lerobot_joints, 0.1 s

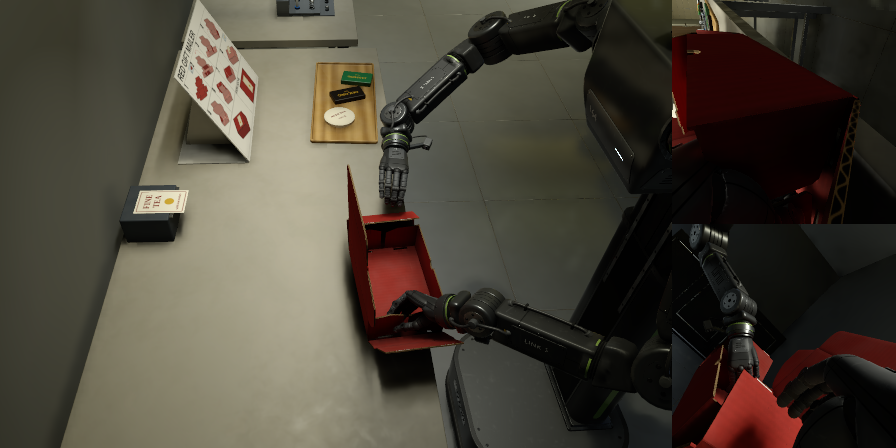R joints 36 54 -70 84 -26 46 65, 446 -151 113, 13 59 -80, 9 80 60, 51, tips 13 7 105, 18 71 105, 3 70 105, -10 71 102, -23 73 92. L joints 6 35 -44 98 18 -25 -52, 475 125 26, 73 16 -66, -13 99 8, 0, tips 14 -34 103, 17 -44 105, 5 -43 105, -10 -41 101, -23 -40 92. Torso joints 821. Base. Camera 643 766 991, -5 -69 -72, -100 6 1
{"right_j1.pos": 36.0, "right_j2.pos": 53.8, "right_j3.pos": -69.7, "right_j4.pos": 83.9, "right_j5.pos": -25.9, "right_j6.pos": 46.5, "right_j7.pos": 64.8, "right_grip.pos": 63, "right_thumb_x.pos": 12.6, "right_thumb_y.pos": 6.8, "right_thumb_z.pos": 104.6, "right_index_x.pos": 18.0, "right_index_y.pos": 70.7, "right_index_z.pos": 105.0, "right_middle_x.pos": 3.5, "right_middle_y.pos": 70.4, "right_middle_z.pos": 105.3, "right_ring_x.pos": -10.4, "right_ring_y.pos": 70.8, "right_ring_z.pos": 102.0, "right_little_x.pos": -22.9, "right_little_y.pos": 72.9, "right_little_z.pos": 91.7, "left_j1.pos": 6.2, "left_j2.pos": 34.7, "left_j3.pos": -43.7, "left_j4.pos": 98.4, "left_j5.pos": 18.2, "left_j6.pos": -24.9, "left_j7.pos": -52.3, "left_grip.pos": 0, "left_thumb_x.pos": 13.6, "left_thumb_y.pos": -34.4, "left_thumb_z.pos": 103.4, "left_index_x.pos": 17.5, "left_index_y.pos": -44.0, "left_index_z.pos": 104.9, "left_middle_x.pos": 5.0, "left_middle_y.pos": -42.7, "left_middle_z.pos": 104.7, "left_ring_x.pos": -10.4, "left_ring_y.pos": -41.2, "left_ring_z.pos": 101.5, "left_little_x.pos": -23.3, "left_little_y.pos": -39.9, "left_little_z.pos": 91.9, "t1.pos": 820.8, "forward.pos": 0.0, "left.pos": 0.0, "turn_left.pos": 0.0}

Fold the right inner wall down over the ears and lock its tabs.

{"right_j1.pos": 27.3, "right_j2.pos": 48.0, "right_j3.pos": -62.2, "right_j4.pos": 71.3, "right_j5.pos": -15.7, "right_j6.pos": 57.3, "right_j7.pos": 51.8, "right_grip.pos": 62, "right_thumb_x.pos": 12.9, "right_thumb_y.pos": 7.9, "right_thumb_z.pos": 104.5, "right_index_x.pos": 18.2, "right_index_y.pos": 70.4, "right_index_z.pos": 105.1, "right_middle_x.pos": 3.5, "right_middle_y.pos": 70.5, "right_middle_z.pos": 105.3, "right_ring_x.pos": -10.4, "right_ring_y.pos": 70.5, "right_ring_z.pos": 101.9, "right_little_x.pos": -22.9, "right_little_y.pos": 73.1, "right_little_z.pos": 91.5, "left_j1.pos": 6.0, "left_j2.pos": 34.4, "left_j3.pos": -43.6, "left_j4.pos": 96.7, "left_j5.pos": 17.8, "left_j6.pos": -23.1, "left_j7.pos": -52.6, "left_grip.pos": 0, "left_thumb_x.pos": 18.1, "left_thumb_y.pos": -72.2, "left_thumb_z.pos": 77.3, "left_index_x.pos": 15.8, "left_index_y.pos": -23.0, "left_index_z.pos": 92.8, "left_middle_x.pos": 4.0, "left_middle_y.pos": -30.7, "left_middle_z.pos": 97.9, "left_ring_x.pos": -9.2, "left_ring_y.pos": -37.7, "left_ring_z.pos": 100.1, "left_little_x.pos": -22.5, "left_little_y.pos": -39.5, "left_little_z.pos": 91.4, "t1.pos": 820.3, "forward.pos": 0.0, "left.pos": -0.1, "turn_left.pos": 0.0}
